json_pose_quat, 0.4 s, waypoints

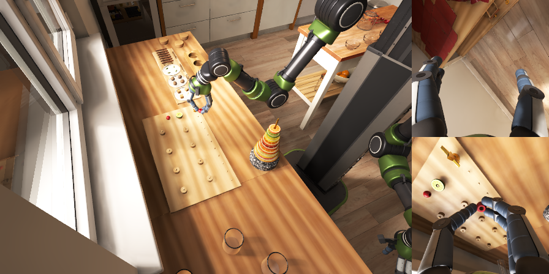R 563 -364 952, 6 7 -100, -70 72 1, 9, tips 0 -14 145, 12 11 147, -12 13 146. L 289 477 718, 31 34 -89, -76 -47 -45, 126, tips 0 75 145, 12 -74 147, -12 -74 147. Base. Camera 909 228 1640, -33 -52 -79, -84 54 0
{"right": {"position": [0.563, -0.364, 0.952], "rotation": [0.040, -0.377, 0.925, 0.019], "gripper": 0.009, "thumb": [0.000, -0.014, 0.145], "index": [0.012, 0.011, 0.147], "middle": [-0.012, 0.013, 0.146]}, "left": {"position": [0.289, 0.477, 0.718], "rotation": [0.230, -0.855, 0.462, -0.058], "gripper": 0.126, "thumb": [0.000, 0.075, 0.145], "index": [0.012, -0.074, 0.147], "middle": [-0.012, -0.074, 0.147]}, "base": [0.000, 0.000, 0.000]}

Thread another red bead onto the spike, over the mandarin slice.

{"right": {"position": [0.559, -0.337, 0.964], "rotation": [0.045, -0.457, 0.888, 0.025], "gripper": 0.000, "thumb": [0.000, -0.008, 0.143], "index": [0.012, 0.006, 0.145], "middle": [-0.012, 0.009, 0.145]}, "left": {"position": [0.290, 0.477, 0.717], "rotation": [0.231, -0.854, 0.462, -0.056]}}
